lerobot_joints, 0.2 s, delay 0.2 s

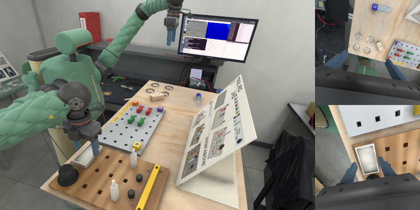R joints -21 93 50 125 110 -111 -47, 492 -512 1129, 0 1 -100, 100 -5 0, 63. L joints 151 32 -116 94 -40 98 -126, 632 111 1401, 0 0 -100, 0 -100 0, 110. Torso joints 553. Base. Camera 817 -861 1581, -20 83 -52, 96 27 6
{"right_j1.pos": -20.9, "right_j2.pos": 92.8, "right_j3.pos": 49.9, "right_j4.pos": 124.9, "right_j5.pos": 109.7, "right_j6.pos": -111.4, "right_j7.pos": -46.6, "right_grip.pos": 57, "left_j1.pos": 150.8, "left_j2.pos": 31.6, "left_j3.pos": -115.8, "left_j4.pos": 94.1, "left_j5.pos": -40.3, "left_j6.pos": 98.3, "left_j7.pos": -125.7, "left_grip.pos": 100, "t1.pos": 552.9, "forward.pos": 0.0, "left.pos": 0.0, "turn_left.pos": 0.0}

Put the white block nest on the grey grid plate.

{"right_j1.pos": -21.3, "right_j2.pos": 92.0, "right_j3.pos": 49.0, "right_j4.pos": 125.6, "right_j5.pos": 108.1, "right_j6.pos": -110.6, "right_j7.pos": -46.8, "right_grip.pos": 57, "left_j1.pos": 150.8, "left_j2.pos": 31.6, "left_j3.pos": -115.8, "left_j4.pos": 94.1, "left_j5.pos": -40.3, "left_j6.pos": 98.3, "left_j7.pos": -125.8, "left_grip.pos": 100, "t1.pos": 552.9, "forward.pos": 0.0, "left.pos": 0.0, "turn_left.pos": 0.0}
